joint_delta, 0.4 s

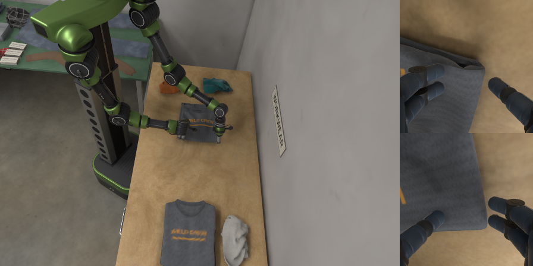R joints -30 12 68 51 -74 94, 433 108 854, -9 15 -99, 25 -95 -17, 49, tips 0 -34 146, 12 33 147, -12 33 147. L joints 1 25 54 27 -63 115, 628 208 856, -8 15 -99, 57 -80 -17, 50, tips 0 34 145, 12 -33 147, -12 -33 147. Torso joints 773. Base. Camera 935 -848 2432, -21 53 -82, 86 50 10

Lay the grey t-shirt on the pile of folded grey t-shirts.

R501501491504504493501t500500500i500500500m500501500 L500501491501507497501t500500500i500499500m500500500
